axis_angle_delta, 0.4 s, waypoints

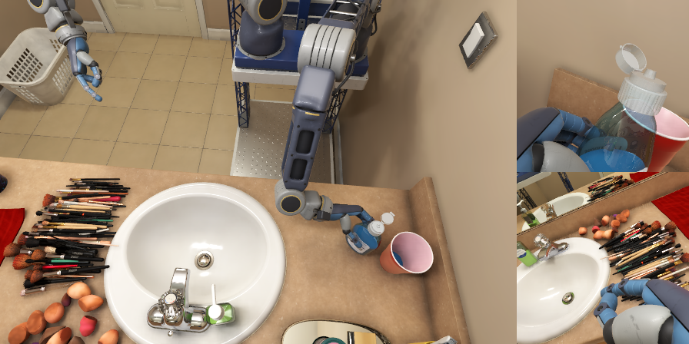R 526 -488 274, 17 87 -46, 80 -39 -46, 0, tips 27 65 79, 25 92 102, 5 33 54, -9 32 49. L 813 175 96, 69 60 -40, 65 -76 0, 33, tips 13 -15 104, 18 -61 105, 3 -61 105, -10 -61 102. Camera 1031 -72 778, -48 -4 -87, -9 100 0

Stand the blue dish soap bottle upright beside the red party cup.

right position: 0.0 0.0 0.0; rotation: -0.78 -0.57 0.26 0.1; thumb: 0.0 0.0 0.0; index: 0.0 0.0 0.0; middle: 0.0 0.0 0.0; ring: 0.0 0.0 0.0
left position: 0.0 -0.1 -2.5; rotation: 0.05 -0.47 -0.88 0.6; gripper: 1.8; thumb: 0.3 -3.5 -1.3; index: -0.1 1.8 -0.5; middle: 0.1 0.9 -0.2; ring: 0.1 0.5 -0.1
